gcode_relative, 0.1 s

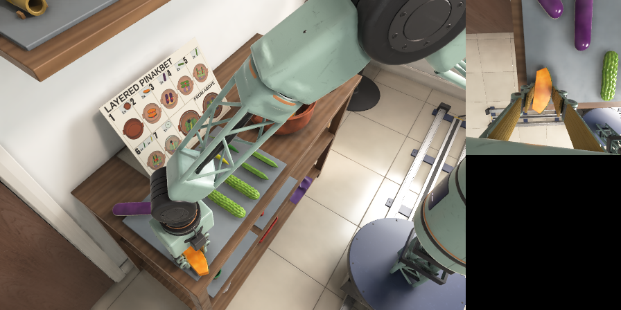R 630 610 821, 0 -1 -100, -17 -98 1, 47. Camera 358 786 1703, 35 -47 -81, -81 -59 -1

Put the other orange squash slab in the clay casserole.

G91 G1 X2.2 Y-10.6 Z16.7 A0.3 B0.3 C1.0 S35.4
